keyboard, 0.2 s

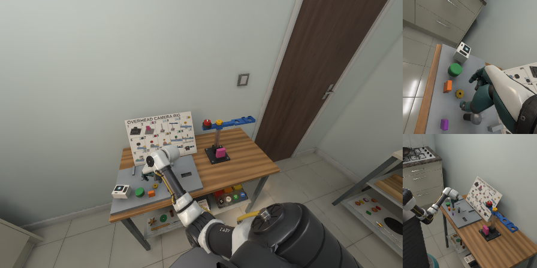R -237 620 407, -1 100 0, -99 -1 14, 35, tips 15 12 125, 15 81 126, 6 44 74, -10 41 66, -22 39 60. Base. Head -41 36. Camera 710, 1 61 79, 100 -2 0

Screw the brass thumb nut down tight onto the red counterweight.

> a1 f15 s1 q2 l1
